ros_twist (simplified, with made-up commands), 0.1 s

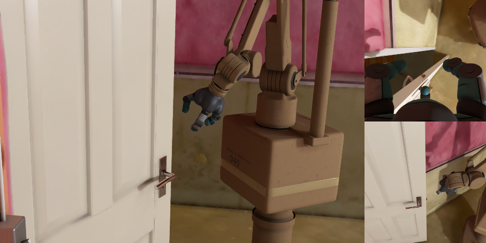R 449 159 1016, 30 -45 -84, -43 72 -54, 75, tips 0 -49 119, 41 24 119, -41 24 119. Camera 1247 1729 1537, -41 -86 -29, -91 42 3

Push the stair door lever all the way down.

twist: {linear: {x: 0.021, y: 0.174, z: -0.064}, angular: {x: -0.40, y: -0.37, z: 0.32}}
gripper: {position: 0.080}
thumb: {thumb_x: 0.000, thumb_y: 0.000, thumb_z: 0.000}
index: {index_x: 0.000, index_y: 0.000, index_z: 0.000}
middle: {middle_x: 0.000, middle_y: 0.000, middle_z: 0.000}
